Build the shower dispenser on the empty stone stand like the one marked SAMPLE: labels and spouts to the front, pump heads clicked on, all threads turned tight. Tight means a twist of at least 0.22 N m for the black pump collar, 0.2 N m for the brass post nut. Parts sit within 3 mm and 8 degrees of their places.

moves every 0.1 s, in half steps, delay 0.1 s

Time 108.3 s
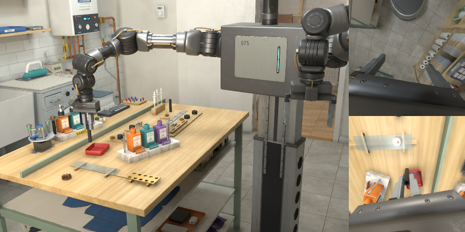C518 R402643647500600500403500525015e446551683 L602599519500600500598500478110e660511512

B500500543
B500500534
L497500500 B500500524
R497500503 B500500516
R498500506 L496500502 B499500507
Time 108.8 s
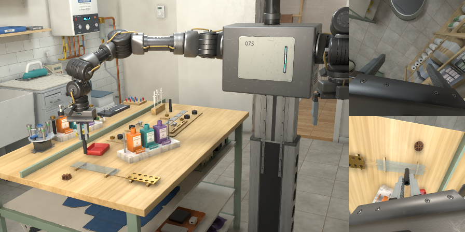C518 R404643618499600500401499510015e443551660 L621599520500600500600500493110e680511522

R499500504 B491500499
L499498502 B477500494
B462500490
R505494512497500500500 B450501487
B444501485
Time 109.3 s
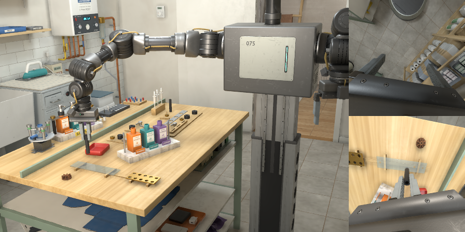C518 R407644624500600501401500510015e446551668 L623600526501600500600499493110e683511529

B445501487
B452500491
R497502490 B464500493
B479500495
hold
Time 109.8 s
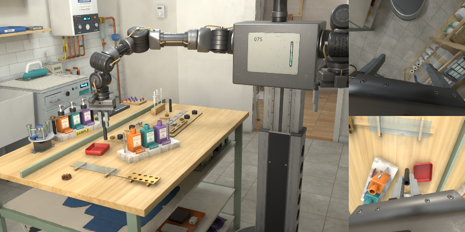C518 R420643658500600499401500514015e460551698 L632598551500600499599500489110e690511549

hold
hold
hold
hold
hold
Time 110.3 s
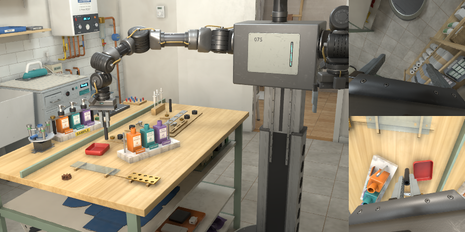C518 R420643659500600500401500515015e460551700 L631599551500600500599500488110e690511550

hold
hold
hold
hold
hold
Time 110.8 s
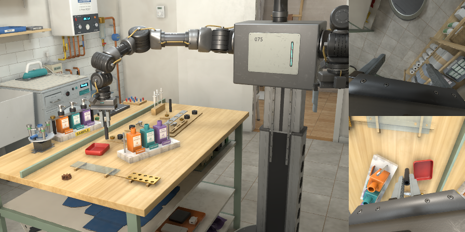C518 R420643660500600500401500515015e460551700 L631599551500600500599500488110e690511550

R508490499500502500500
R518482493500506500500
R535466487500512500500
R555456481500518500500
R569448475500524500500
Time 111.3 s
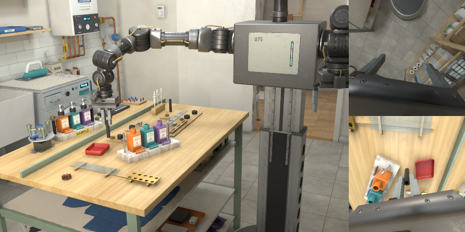C518 R423640658500600500402500519015e461549702 L631599551500600500599500488110e690511550

R578450474501526498500
R568464477500522497500
R550482480500518497500
R527500488
R511508496
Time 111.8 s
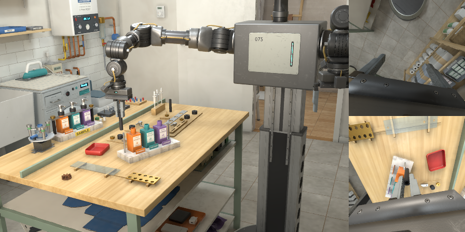C518 R439630653500600499407500537015e461546707 L632599551500600500599500488110e690511550

R503508500
hold
hold
hold
R500500500500502500500
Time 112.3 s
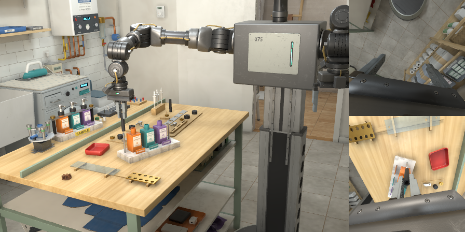C518 R441631652500600500408500538015e461547707 L631599551500600500599500488110e690511550

hold
hold
R500502500
R498504499
R498508499
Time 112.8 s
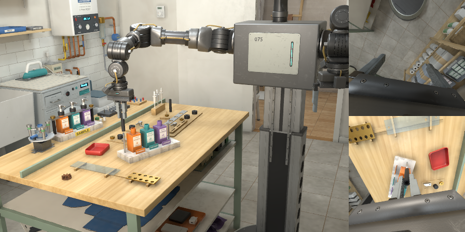C518 R441631652500600500408501539015e461547707 L631599551500600500599500488110e690511550

R498510499
R500510500
R500510500
R502510501
R502510501
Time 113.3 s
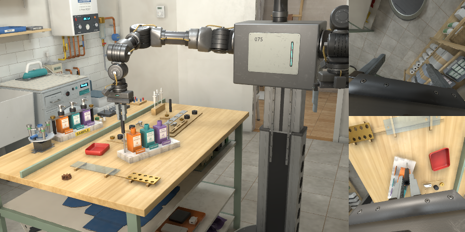C518 R440633652500600500408500539015e461548706 L631599551500600500599500488110e690511550

R500508500
R500508500
R500508500
hold
hold
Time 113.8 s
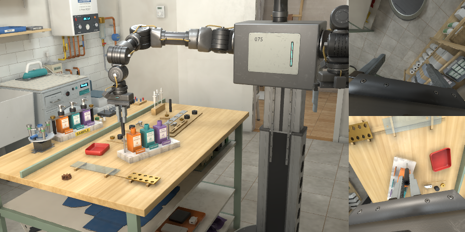C518 R440636652500600500408500539015e461549706 L632599551500600500599500488110e690511550

hold
R500506500
R500516500
R500530500
R500540500
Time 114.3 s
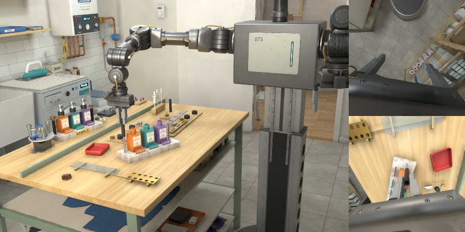C518 R440637652500600500408500539015e461549705 L632599551500600500599500488110e690511550

R500548500
R500552500e499514489
R500552500e498510486
R500550500e497514488
R500544500
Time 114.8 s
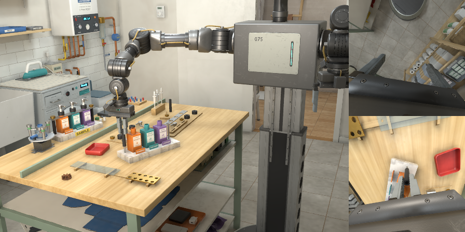C518 R440650652501600500408501539015e460553702 L632599551500600500599500488110e690511550

R500536500
R500522500
R500512500
R500504500
hold
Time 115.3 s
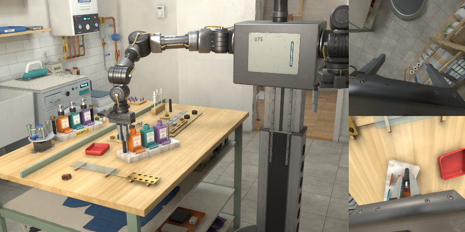C518 R440657652500600500408501539015e460556700 L631599551500600500599500488110e690511550

hold
R500500500500500500510
hold
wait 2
R502496501
R502488501
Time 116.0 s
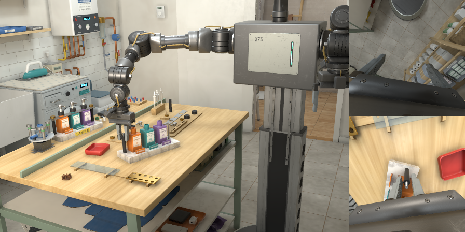C518 R440657652500600500408500539025e460556700 L632599551500600500599500488110e690511550

R500472500
R500456500
R501446498
R502444501
R500452500
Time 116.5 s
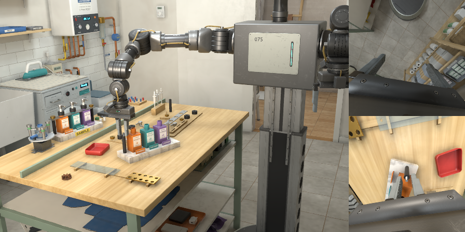C518 R440650652500600499408500539025e460553703 L631599551500600500599500488110e690511550

R500468500
R500484500
hold
R500498500
hold
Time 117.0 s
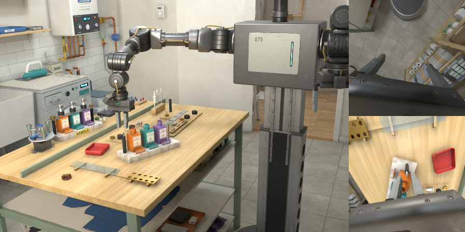C518 R440642652500600500408500539025e461551705 L631599551500600500599500488110e690511550

hold
B500500498
B500500491
B500500481
B500500469
R498502503 L496498502 B500500460
